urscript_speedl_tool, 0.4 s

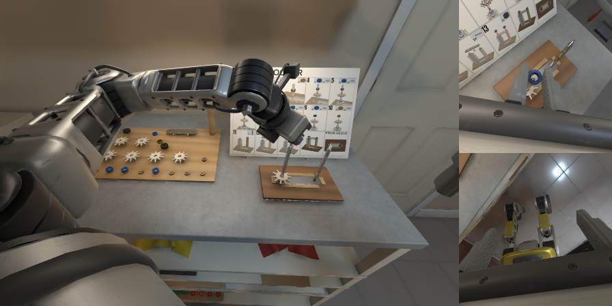R 259 125 74, 0 100 0, 82 0 -57, 110. L 155 238 347, 59 71 40, 56 1 -83, 20. Base. Head 35 40. Camera 413, 0 64 77, 100 0 0

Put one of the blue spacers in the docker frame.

speedl(in_tool([0.000, 0.000, 0.000, 0.00, 0.00, 0.00]), a=5) # right
rq_move(0) # right
speedl(in_tool([-0.029, 0.001, 0.026, -0.01, -0.01, -0.01]), a=5) # left
rq_move(228) # left
set_base([0.000, 0.000, 0.000])
set_head([0.00, 0.00])
